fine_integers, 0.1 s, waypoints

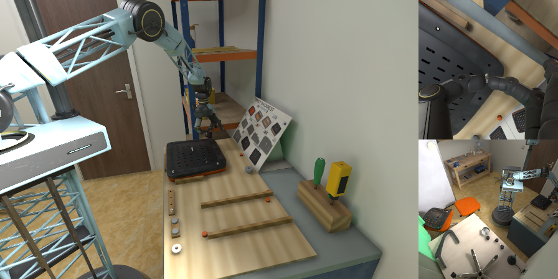R 42 831 104, 1 4 -100, 18 98 4, 3, tips 0 -16 158, 30 100 174, 0 10 160, -30 96 176. Base. Camera 798 -8 588, -60 68 -43, 77 64 -5
4173,83099,10437,2815,31253,586,273,0,-1648,15818,3035,10018,17437,0,955,16003,-3034,9560,17616,0,0,0

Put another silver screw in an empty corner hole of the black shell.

3768,83871,8187,2673,31280,732,0,0,-1089,15502,3034,10151,17373,0,112,15501,-3034,9544,17626,83,7,0
